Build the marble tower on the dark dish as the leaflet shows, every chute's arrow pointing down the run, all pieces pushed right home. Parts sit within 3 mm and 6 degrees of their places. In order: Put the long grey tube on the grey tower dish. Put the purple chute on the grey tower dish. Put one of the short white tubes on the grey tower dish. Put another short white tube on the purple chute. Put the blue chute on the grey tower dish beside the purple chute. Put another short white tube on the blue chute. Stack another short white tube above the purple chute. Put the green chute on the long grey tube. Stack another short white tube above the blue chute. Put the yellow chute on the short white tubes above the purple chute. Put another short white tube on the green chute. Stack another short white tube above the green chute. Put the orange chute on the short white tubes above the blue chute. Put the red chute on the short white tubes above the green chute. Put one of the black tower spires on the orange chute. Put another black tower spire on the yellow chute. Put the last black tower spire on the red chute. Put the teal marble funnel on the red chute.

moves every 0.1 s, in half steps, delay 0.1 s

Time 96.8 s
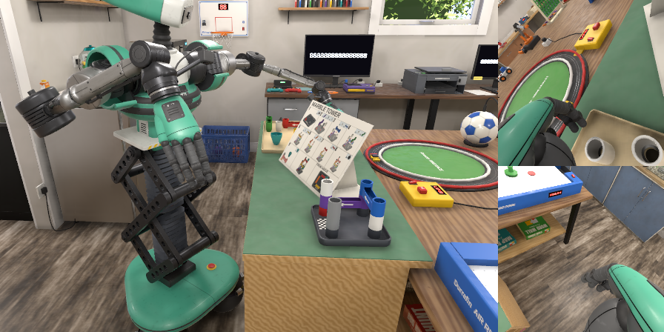C523 R471566413516594531537523410096t515488623i521606624m504606625r487607622l472604602e380549447 L598623647501600501422500562056t515489624i524418626m507417625r490460566l478461560e503546664

hold
L499528498t500494500i500505500m500506500
L499554496t500489500i500511500m500511500
L501552497t500488500i500512500m500512500
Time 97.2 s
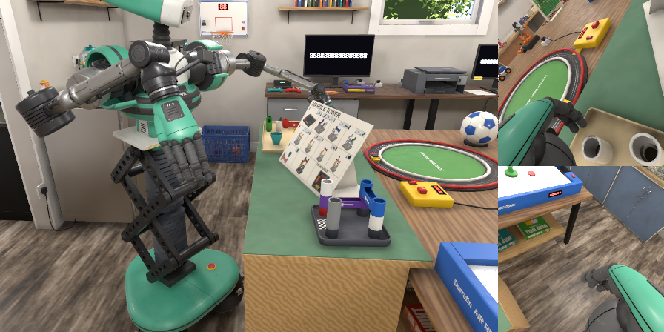C523 R471566413516594531537523410096t515488623i521606624m504606625r487607622l472604602e380549447 L598629647501600501422499562046t515484625i524423626m507423625r490460566l478461560e505546662

L500534500499500498500t500489500i500513500m500512500
L498516501t500491500i500506500m500505500
L498504501t500502500i500501500m500505500
Lt501486496i499508497m499506497r500500499l501500499
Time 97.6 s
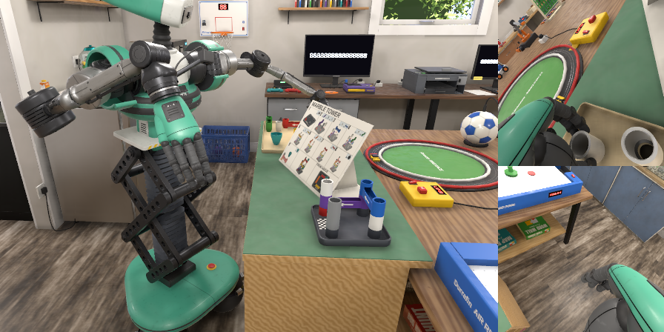C523 R471566413516594531537523410096t515488623i521606624m504606625r487607622l472604602e380549447 L598633647501600501422500562031t515477625i524431626m507431626r490460566l478461560e507546660

Lt503471490i498517495m499514494r500500497l501500497
Lt505458482i497522493m499518492
Lt504460483i497521493r500500497
L500496500t505460482i496522492m499519492r500500497l500500498
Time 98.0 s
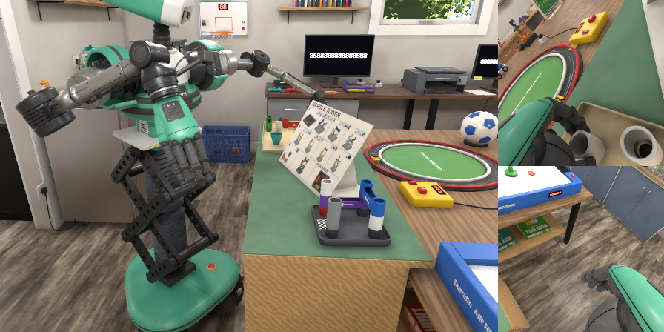C523 R471566413516594531537523410096t515488623i521606624m504606625r487607622l472604602e380549447 L598634647501600501422500562027t515474624i525433625m506433625r491460563l479461557e507546660

L501480497l500500498
L499456496t505461483r500500497l501499498
L498426489t504463484r500500497l501499498
L497402478t503465486i497520493m501517493l500499498
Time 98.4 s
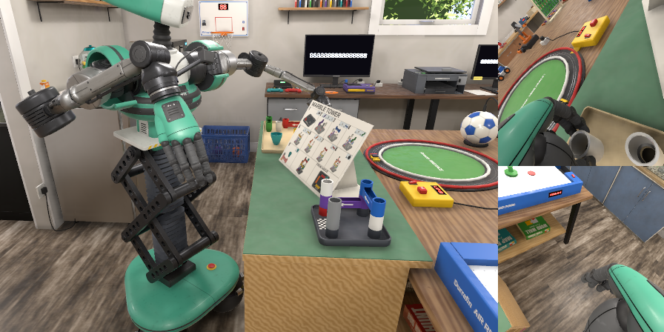C523 R471566413516594531537523410096t515488623i521606624m504606625r487607622l472604602e380549447 L598625646501600501422501562026t515474624i524433625m505433625r491460560l479460554e503546664

L498390461t503468487i498519494m501516494r499499497l500500498
L496388443t503469488i498518494m501515494l500500498
L496392428t502471490i498517495m500514495l500499498
L495396420t502472490i497516495r500499499
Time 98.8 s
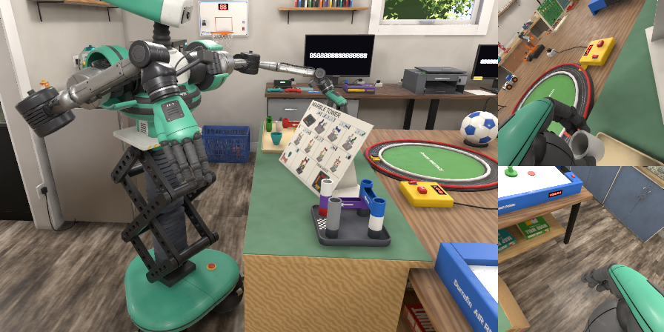C523 R471566413516594531537523410096t515488623i521606624m504606625r487607622l472604602e380549447 L598601634502600500422501562027t515475624i525433625m507433625r490459557l479459552e498545667

L494398415t502473491m499513495r500498499l500499499
L494400415t502474491i497515495
L494402415
L495402412t503472490i497516495
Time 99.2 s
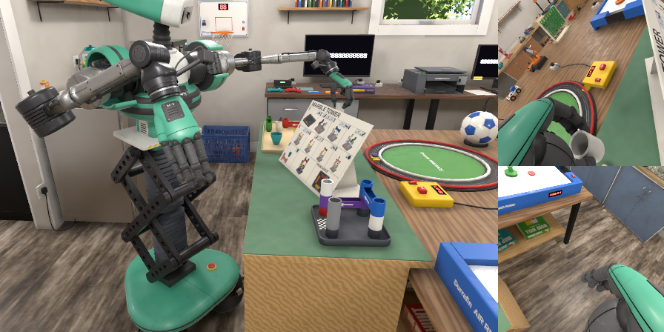C523 R471566413516594531537523410096t515488623i521606624m504606625r487607622l472604602e380549447 L596579615501600500422501562027t515475624i525433625m506433625r490458556l478458551e502542665

L495404412t503469489i497517495m500515494
L493410406t504466487i497519494m500517493
L493436395t504465486i497520493
L491464381t504466487
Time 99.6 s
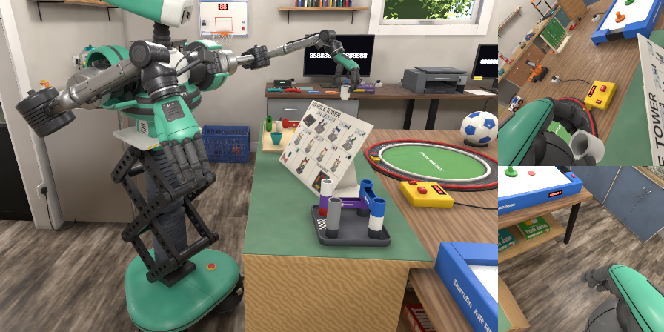C523 R471566413516594531537523410096t515488623i521606624m504606625r487607622l472604602e380549447 L595561594501600499422501563027t515475624i525433625m507433625r490458556l478458551e511538657

L491486374t504467487m499516493e543476445
L492498371t504468488i496518494e543474441
Re497496499 L491504370e541474435
L491506370t504469489m499515494e540476426
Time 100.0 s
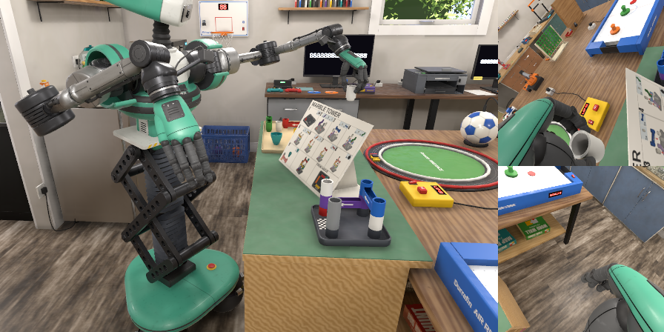C523 R471566413516594531537523410096t515488623i521606624m504606625r487607622l472604602e380548447 L593560565500600499422501563027t515475624i525433625m507433625r490458556l478458551e520532643

L492506371
L492504368
L492508371
L490508372
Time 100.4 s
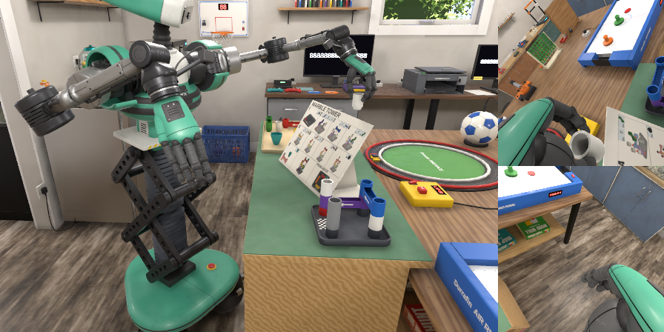C523 R471566413516594531537523410096t515488623i521606624m504606625r487607622l472604602e380548447 L591561536500600499422500563027t516475624i525433625m506433625r490458556l478458551e528528623

L490512372e514486395
L491520374e507490390
L493548387
L496580402
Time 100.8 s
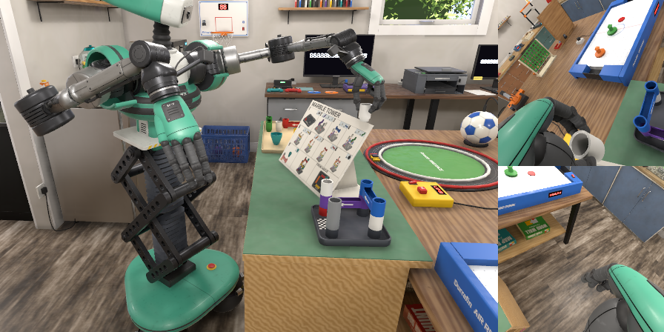C523 R471566413516594531537523410096t515488623i521606624m504606625r487607622l472604602e380548447 L588568509499600499422500563027t516475624i525433625m506433625r490458556l478458551e530528600

L498590413
L496590421
L497576433
L496558447
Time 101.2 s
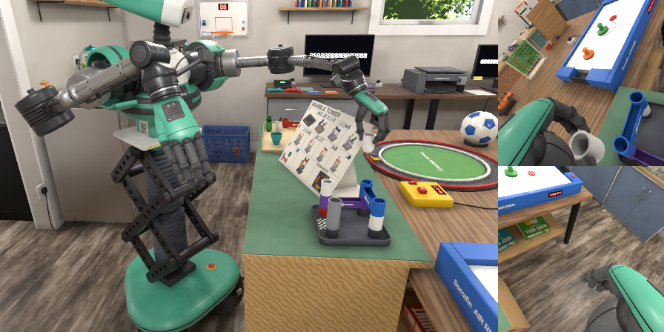C523 R471566413516594531537523410096t515488623i521606624m504606625r487607622l472604602e380548447 L587586492499600499422500563027t516475624i525433625m506433625r490458556l478458551e527536582

L498532472
hold
L502502503
hold
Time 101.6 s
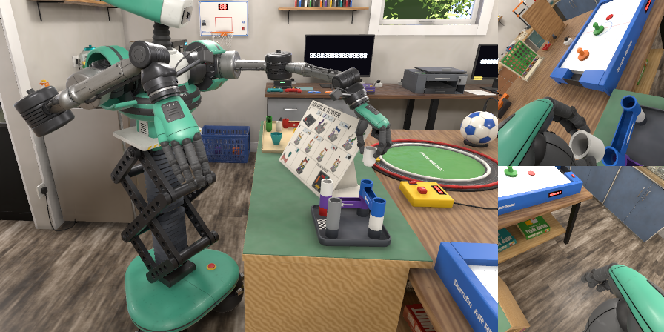C523 R471566413516594531537523410096t515488623i521606624m504606625r487607622l472604602e380548447 L587591488500600499422500563027t516475624i525433625m506433625r490458556l478458551e525538578

L501502502
L503512501
L504526502502500499500
L504534502e498508497
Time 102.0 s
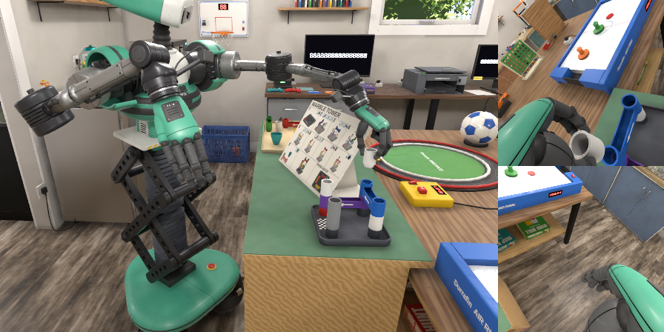C523 R471566413516594531537523410096t515488623i521606624m504606625r487607622l472604602e380548447 L587594488500600500422500563027t516475624i525433625m506433625r490458556l478458551e525540578

L504534502
L501532502
L500532500
L500530500
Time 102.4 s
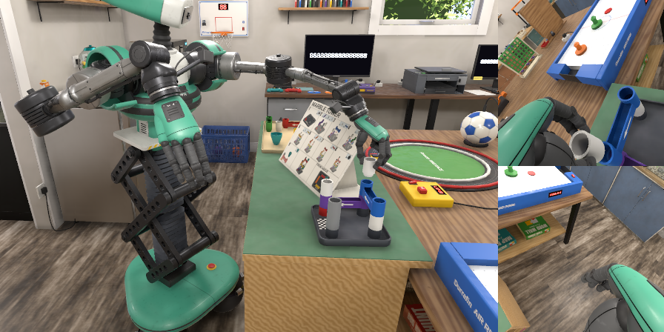C523 R471566413516594531537523410096t515488623i521606624m504606625r487607622l472604602e380548447 L588601489500600500422500563027t516475624i525433625m506433625r490458556l478458551e525543577

L500526500
L498524501
L500518500
L500512500
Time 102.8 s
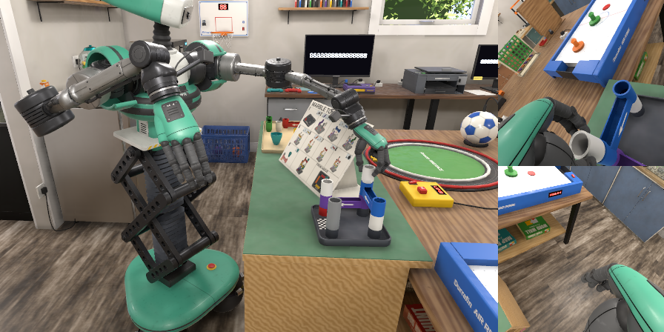C523 R471566413516594531537523410096t515488623i521606624m504606625r487607622l472604602e380548447 L588607489500600500422500563027t516475624i525433625m506433625r490458556l478458551e525545576

L500510500
hold
hold
hold
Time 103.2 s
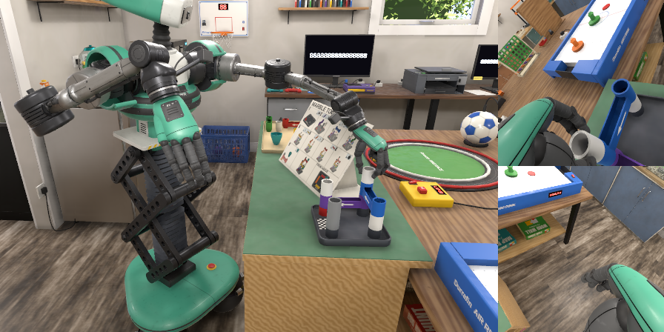C523 R471566413516594531537523410096t515488623i521606624m504606625r487607622l472604602e380548447 L588607488500600499422501563028t516476624i524433625m507433625r490458556l478458551e524546576

Lt502476492i497514496m500511496
L501504502t500491498i499505499m500504499
L501502502t500501500i500499500m500499500
Lt500501500i500499500
L499500503t500501500i500498500m500498500
L499492503t500501500i500498500m500498500
L501466504t500505500i500495500m500494500r500501501l500501501
L500440507t500510500i499489500m500489500r500503503
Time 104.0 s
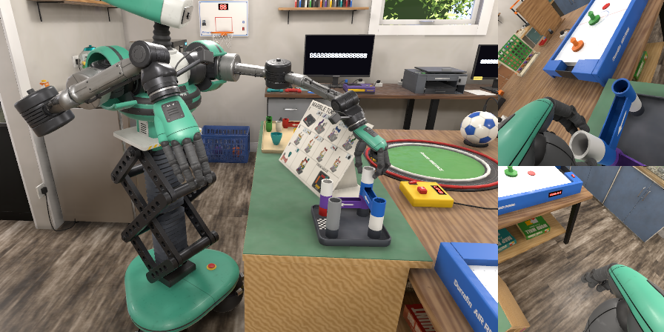C523 R471566413516594531537523410096t515488623i521606624m504606625r487607622l472604602e380548447 L588606489500600500422500563033t516478624i525430626m507430625r490458556l478458551e525544577

L499420532500494500500t500511500i499488500m500488500r500502506l500502505e516452542
L499410556500490500500t500507500i499492500m500492500l500501504
L498404578500486500500l501502504
L497404586499484503500r500500502l501501503
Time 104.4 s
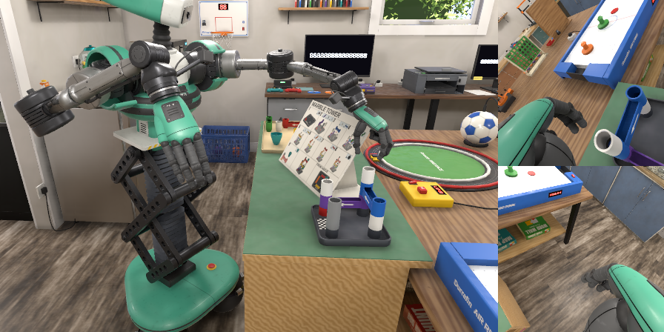C523 R471566413516594531537523410096t515488623i521606624m504606625r487607622l472604602e380548447 L588588497501600499419501559056t515489624i524418626m507418625r490460562l478460555e529534590

L498410592499482503500r500500502
L499422597501480502500r500500502e500464584
Re503506501 L499452611501478502500r500500502l500500502e495476594
L498478624501476502500r500500502e489492600
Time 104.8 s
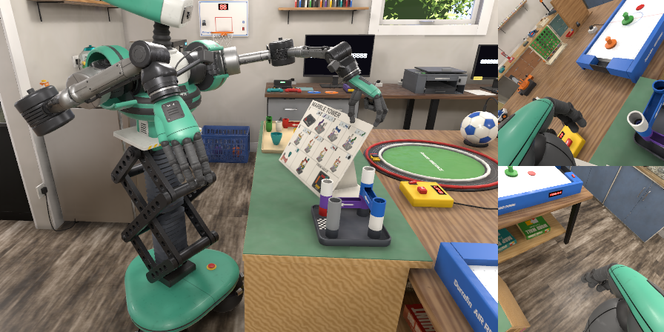C523 R471566413516594531537523410096t515488623i521606624m504606625r487607622l472604602e380549447 L588570517501600499412502547056t515489624i524418626m507418625r490460564l479461558e530527610

L498494631501476502500e484506606
L500496631501474502500e478512601
L499496630501474502500e472512592
L498498631501474502500
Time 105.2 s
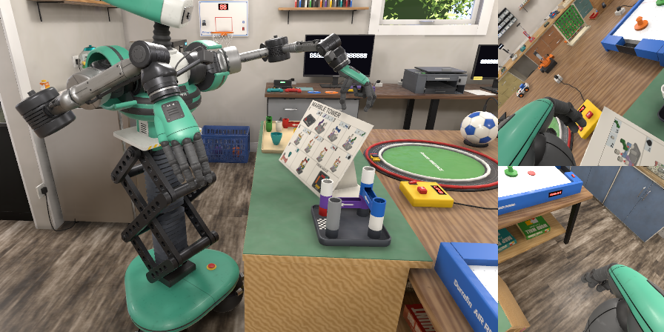C523 R471566413516594531537523410096t515488623i521606624m504606625r487607622l472604602e380549447 L588568545501600499404502530056t515489624i524418626m507418625r490460566l479461559e525529633

L498498631501474502500
L498500631501476502500
L499502630501476502500
L499502630501474502500
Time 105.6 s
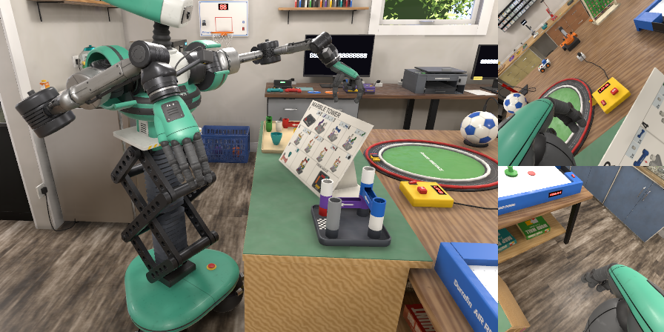C523 R471566413516594531537523410096t515488623i521606624m504606625r487607622l472604602e380549447 L588567574502600499401502511056t515489624i524418626m507418625r490460566l479461559e516535651

L499502630501474502500
L498502631501474502500
L498504631501474502500
L499504630501476502500
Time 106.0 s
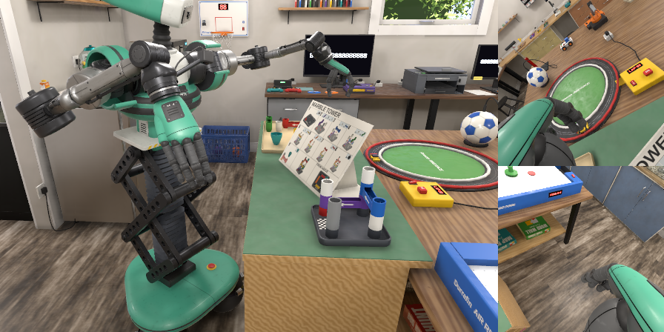C523 R471566413516594531537523410096t515488623i521606624m504606625r487607622l472604602e380549447 L588568602501600499400501492056t515489624i524418626m507418625r490460566l479461559e504542663

L499506630503476501500e450530533
L498508628500474500500e454532528
L499522623500474500500e454528525
L499542618501476502500e457522521
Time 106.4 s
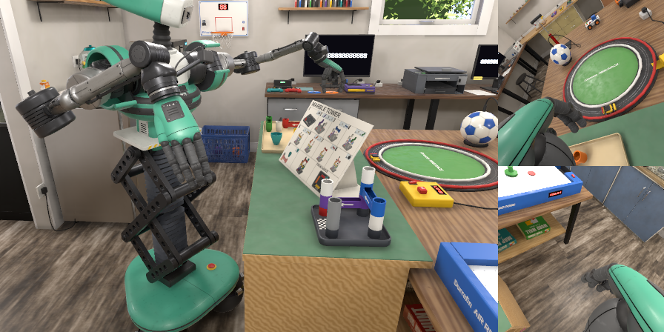C523 R471566413516594531537523410096t515488623i521606624m504606625r487607622l472604602e380549447 L588569631501600499404501473056t515489624i524418626m507418625r490460566l479461559e493548670

L498556614503478501500e457522519
L499562611502480499500e456522517
L499566608500480500500e463520513
L499568608500478500500
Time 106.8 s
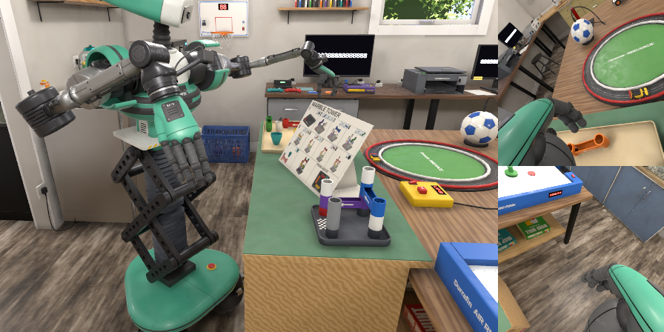C523 R471566413516594531537523410096t515488623i521606624m504606625r487607622l472604602e380549447 L587582656501600501409501458056t515489624i524418626m507418625r490460566l479461559e485553673

L499568608502478499500
L498568609502478499500
L498566609499478498500
L499566608499478498500e503510498
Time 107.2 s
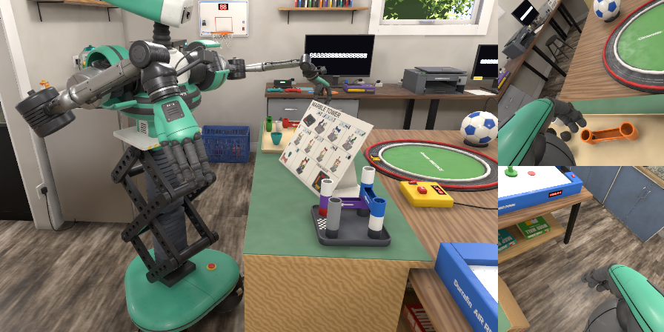C523 R471566413516594531537523410096t515488623i521606624m504606625r487607622l472604602e380549447 L587597680500600501418501443056t515489624i524418626m507418625r490460566l479461559e481554675

L501568607502478499500e513510494
L501568607502480499500
L501564603502480499500
L502562597502480499500
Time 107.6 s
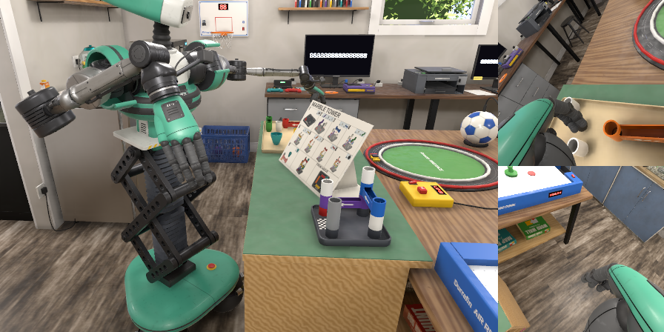C523 R471566413516594531537523410096t515488623i521606624m504606625r487607622l472604602e380549447 L586612704500600501428501431056t515489624i524418626m507418625r490460566l479461559e485555673

L500554584502482499500
L502542568501486497500
L502520539
hold
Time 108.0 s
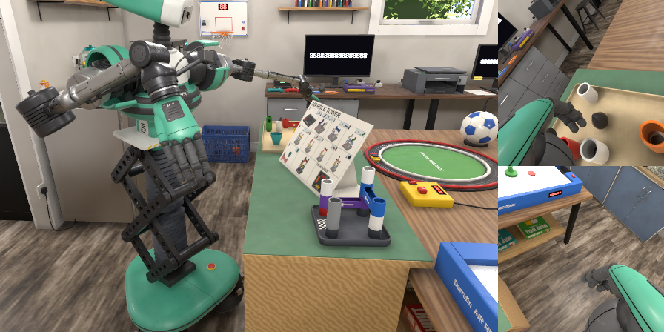C523 R471566413516594531537523410096t515488623i521606624m504606625r487607622l472604602e380549447 L586623721500600501436501423056t515489624i524418626m507418625r490460566l479461559e494554668

L503496501
hold
hold
R500500500
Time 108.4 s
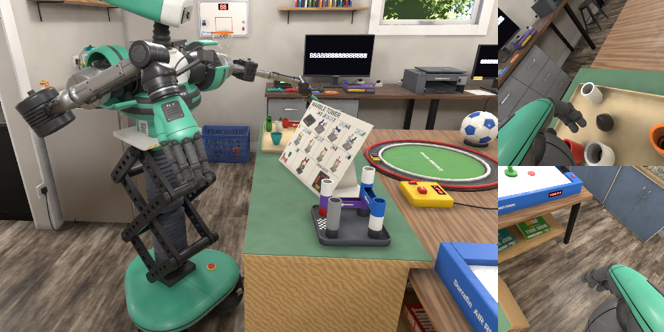C523 R471566413516594531537523410096t515488623i521606624m504606625r487607622l472604602e380549447 L586622722501600501436501423056t515489624i524418626m507418625r490460566l479461559e495554668

hold
L499510498501498502500t499494500i500505500m500506500
L496530498t499488500i500511500m500511500
L496540501t500488500i500512500m500512500e506526491
L498538501t500489500i500513500m500512500e500552486
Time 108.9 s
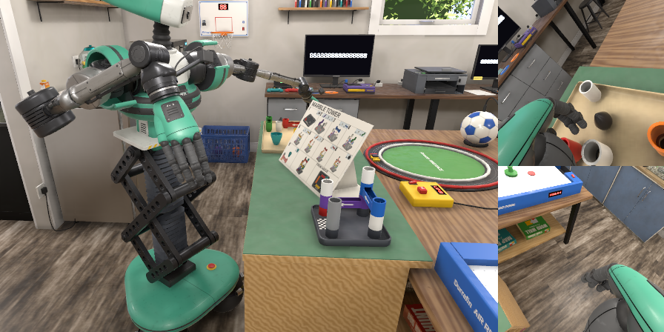C523 R471566413516594531537523410096t515488623i521606624m504606625r487607622l472604602e380549447 L586627722500600502437501423041t515482624i524425626m507425625r490460566l479461559e496556667

L501534497t500491500i500506500m500505500e500560481
L502524496t500502500i500503500m500501500e505540482
L499514498t501486496i499506498m499506497r500500499l500499499
Lt503471490i498514495m499515494r500500497l501499498
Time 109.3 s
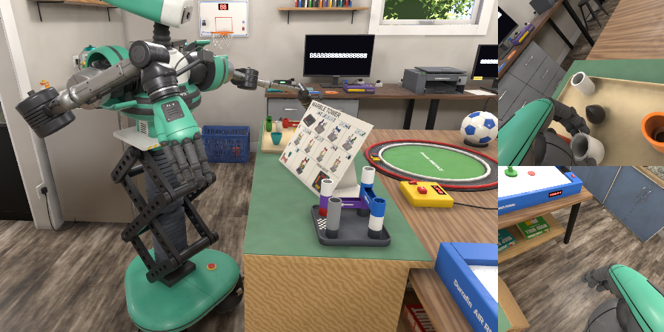C523 R471566413516594531537523410096t515488623i521606624m504606625r487607622l472604602e380549447 L586633721500600501437501422031t515478625i524433626m507431626r490460566l479461559e496565664

Lt505460483i497519493m499520491l501499497
Lt504462484r500500497
Lt504461483i498520493m499521491r500500497l500500498
Lr500500497l500500498
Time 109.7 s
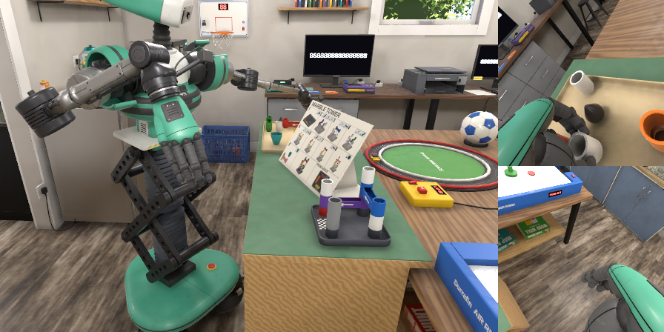C523 R471566413516594531537523410096t515488623i521606624m504606625r487607622l472604602e380549447 L585633721500600502437501422026t516474624i523434625m506432625r490460562l479460556e496565664

L501490502r500500497l500500498
L501470502t503463484r500500497l500499498
L499446484500502500500t502470489i496513496m501519493l500499498
L495428456500506500500t501478493i497509497m502515495r500499497l500499498
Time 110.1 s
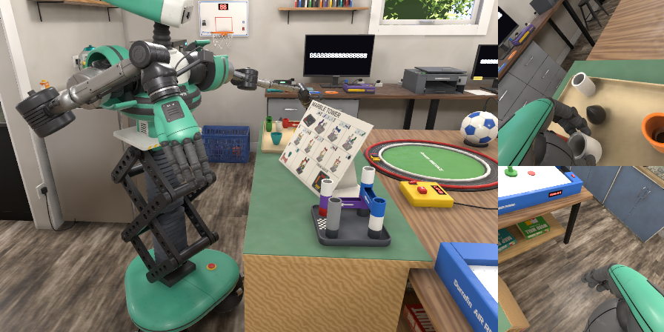C523 R471566413516594531537523410096t515488623i521606624m504606625r487607622l472604602e380549447 L586629721500600501437501422024t515473624i525437625m504431625r490460559l479460554e493563667

L490418430500512500500l500499498e439502531
L489412414500516500500t501476492i498511496l500499498e445508522
L489412404500516500500t502474491m500516493r499499499e458504516
L489414400498516501500t502472490i497512496m500517493r499498499e471502510
